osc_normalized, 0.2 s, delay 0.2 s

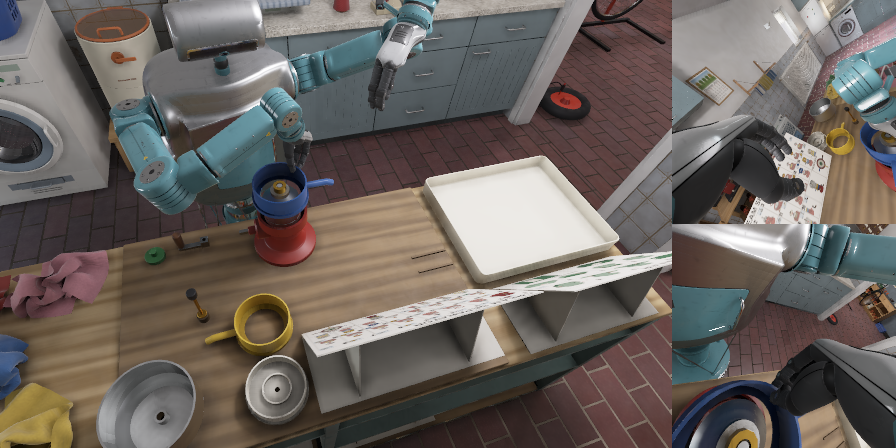R 349 69 1064, 11 -20 -97, -47 85 -23, 0, tips 15 38 124, 22 51 124, 7 50 125. L 497 201 1314, 10 -14 -98, -56 81 -18, 37, tips 15 -21 124, 24 -73 125, 7 -73 125. Base. Camera 1018 -246 1767, -51 35 -79, 52 85 4

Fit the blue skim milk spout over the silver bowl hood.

[0.007, 0.005, -0.003, -0.021, 0.022, -0.015, 1.00, 0.000, 0.000, 0.000, 0.000, 0.000, 0.000, 0.000, 0.000, 0.000, 0.000, 0.000, 0.000, 0.000, 0.000, 0.000, 0.24, 0.000, 0.000, 0.000, 0.000, 0.000, 0.000, 0.000, 0.000, 0.000, 0.000, 0.000, 0.000]
